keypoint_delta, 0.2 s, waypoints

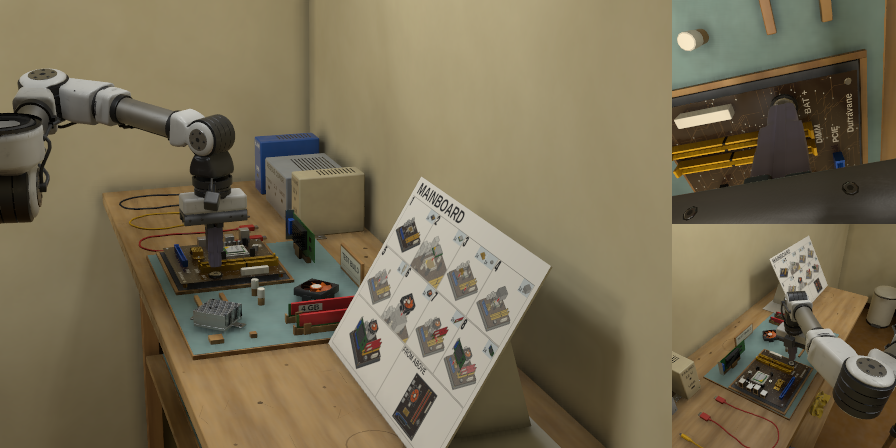R -212 669 1862, 0 100 0, -95 0 -32, 0. Camera 728, 0 31 95, 100 0 0

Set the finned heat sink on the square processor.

R505488466531500520466500478
